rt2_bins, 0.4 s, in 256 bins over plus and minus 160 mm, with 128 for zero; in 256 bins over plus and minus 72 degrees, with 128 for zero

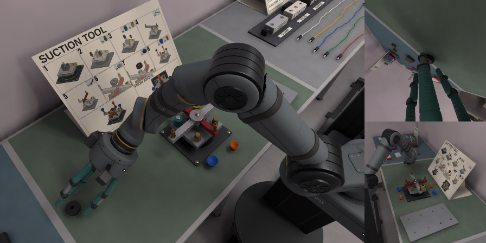R 608 -465 52, 79 -13 -60, -59 10 -80, 65. Camera 550 -136 675, -41 -41 -82, -71 70 0

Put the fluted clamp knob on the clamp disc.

0 141 124 115 128 128 127 139
